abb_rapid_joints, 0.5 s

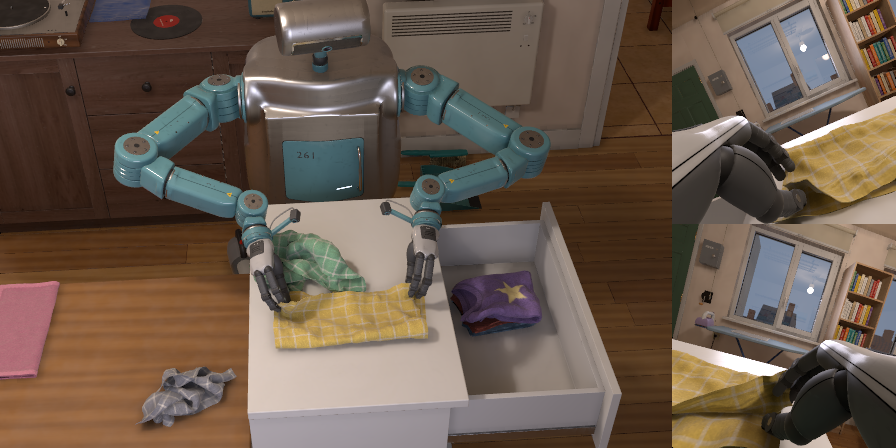R joints 105 40 -108 114 10 -61 127, 627 -100 243, 53 39 -75, 85 -25 47, 21, tips 15 28 125, 22 65 125, 4 65 125. L joints 84 53 -82 121 11 -62 100, 607 168 241, 53 -28 -80, -85 -18 -50, 23, tips 15 -28 124, 21 -65 125, 4 -66 125. Torso joints 241. Base. Camera 1986 -29 1600, -76 2 -65, 5 100 -2
T_ROB_R: MoveAbsJ [104.5,40.3,-107.5,114.5,9.6,-61.4,126.9], vmax, fine, tool0;
T_ROB_R: g_MoveTo 21.5;
T_ROB_R: Set_thumb [15.4,28.5,124.6];
T_ROB_R: Set_index [21.5,64.7,124.9];
T_ROB_R: Set_middle [3.7,65.2,125.5];
T_ROB_L: MoveAbsJ [83.9,53.3,-82.2,121.5,10.8,-62.2,99.8], vmax, fine, tool0;
T_ROB_L: g_MoveTo 22.6;
T_ROB_L: Set_thumb [15.5,-28.1,124.1];
T_ROB_L: Set_index [21.4,-65.4,124.9];
T_ROB_L: Set_middle [4.2,-65.9,125.4];
Set_torso [240.6];
Set_base [0.0,0.0,0.0];

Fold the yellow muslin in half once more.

T_ROB_R: MoveAbsJ [104.8,44.5,-107.2,121.8,9.8,-64.3,125.8], vmax, fine, tool0;
T_ROB_R: g_MoveTo 22.0;
T_ROB_R: Set_thumb [15.5,28.5,124.5];
T_ROB_R: Set_index [21.5,64.9,124.9];
T_ROB_L: MoveAbsJ [83.3,57.7,-81.5,126.6,12.1,-62.7,99.5], vmax, fine, tool0;
T_ROB_L: g_MoveTo 22.9;
T_ROB_L: Set_thumb [15.5,-28.1,124.3];
T_ROB_L: Set_index [21.4,-65.5,124.9];
T_ROB_L: Set_middle [4.3,-65.2,125.1];
